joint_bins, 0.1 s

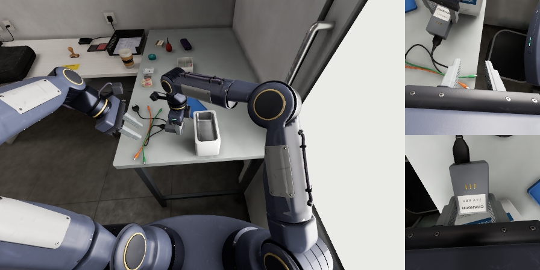R joints -26 58 23 64 -34 76 -29, 499 109 889, 0 3 -100, 99 -12 0, 49. L joints 1 4 -10 103 13 71 83, 395 233 987, 9 -51 -85, -99 -17 0, 40. Torso joints 417. Camera 47 3 1423, 61 2 -79, 3 -100 0

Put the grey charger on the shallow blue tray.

128 135 125 114 129 131 133 92 128 128 128 128 128 128 128 92 128
